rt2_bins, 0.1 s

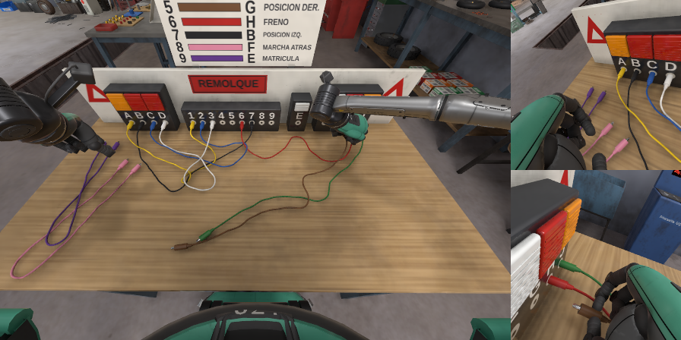R 582 -291 49, 33 -13 -93, -7 -99 12, 1, tips 18 34 106, 20 56 108, 6 45 63, -10 44 55, -23 42 51. L 437 355 139, 19 -16 -97, -63 -77 0, 13, tips 17 -27 107, 17 -66 108, 6 -44 74, -10 -40 66, -21 -39 60. Base. Head 0 46. Camera 128 0 452, 61 0 -79, 0 -100 0

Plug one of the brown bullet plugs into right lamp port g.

0 128 128 128 128 128 128 255 128 128 128 128 128 128 128 128 128 128 128 128 128 128 128 128 128 128 128 128 128 220 128 128 128 128 128 128 128 128 128 128 128 128 128 128 128 128 128 128 128 128
